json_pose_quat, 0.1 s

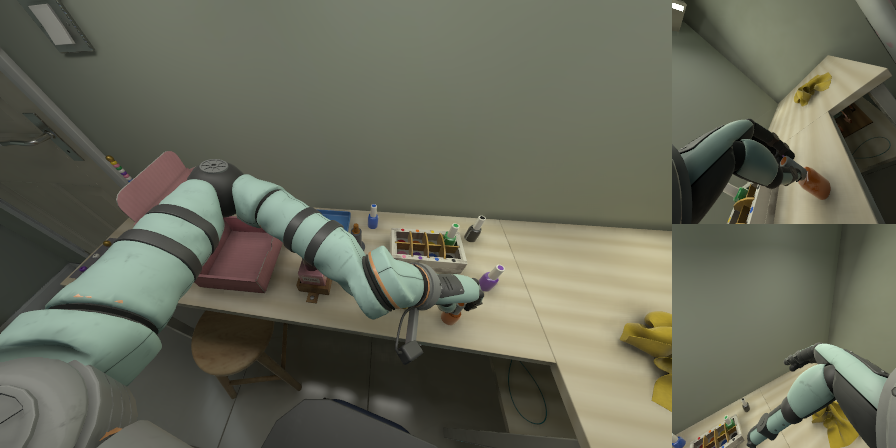R 359 -244 401, 50 56 -66, 72 -69 -4, 81, tips 13 -10 103, 18 89 104, 3 90 105. L 396 -96 70, 16 -28 -95, -47 82 -32, 11, tips 13 -27 106, 18 -51 106, 3 -50 106. Base. Head 19 36. Camera 196 28 472, 60 27 -75, 32 -94 -8
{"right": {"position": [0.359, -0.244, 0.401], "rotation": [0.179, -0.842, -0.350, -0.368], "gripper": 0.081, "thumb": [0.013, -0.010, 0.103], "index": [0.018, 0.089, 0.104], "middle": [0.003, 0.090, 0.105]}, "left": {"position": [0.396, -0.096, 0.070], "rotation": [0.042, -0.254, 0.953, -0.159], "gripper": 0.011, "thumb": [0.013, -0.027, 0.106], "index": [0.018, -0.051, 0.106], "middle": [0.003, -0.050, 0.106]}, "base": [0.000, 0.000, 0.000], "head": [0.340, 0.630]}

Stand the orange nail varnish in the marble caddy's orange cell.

{"left": {"position": [0.396, -0.096, 0.072], "gripper": 0.000, "thumb": [0.013, -0.034, 0.104], "index": [0.018, -0.047, 0.104], "middle": [0.004, -0.050, 0.105]}, "head": [0.338, 0.628]}
